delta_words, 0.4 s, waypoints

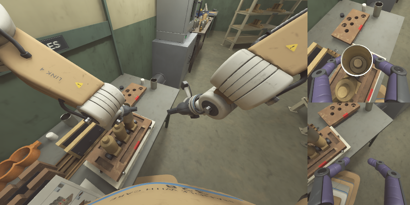R 105 359 288, -19 82 54, 94 -1 33, 40, tips 0 -28 146, 0 28 147. L -145 408 331, -4 73 68, 100 0 6, 58, tips 0 34 145, 0 -41 146. Base. Camera 688, 0 74 68, 100 0 0

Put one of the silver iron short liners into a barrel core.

R right 0 tipaway 0 open 1i500500500 L down 53 close 15t500468488i500546484
